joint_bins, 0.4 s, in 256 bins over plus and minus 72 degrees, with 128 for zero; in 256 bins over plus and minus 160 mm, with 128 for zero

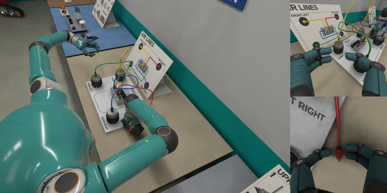R joints 119 22 -90 95 92 -74 154, 399 101 786, 1 0 -100, 55 -84 0, 31, tips 0 -25 130, 12 23 130, -12 23 130. L joints -29 91 29 48 2 91 165, 364 656 965, 68 -66 -32, -70 -72 0, 30, tips 0 24 130, 12 -23 131, -12 -23 131. Torso joints 385. Base. Camera 162 -477 1668, 33 63 -70, 91 -41 6

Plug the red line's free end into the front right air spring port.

128 128 128 128 128 128 128 38 128 133 127 128 121 128 128 122 128 128 128 128 128 128 128 128 61 128 128 128 128 128 128 128 128 128 128 128 128 128
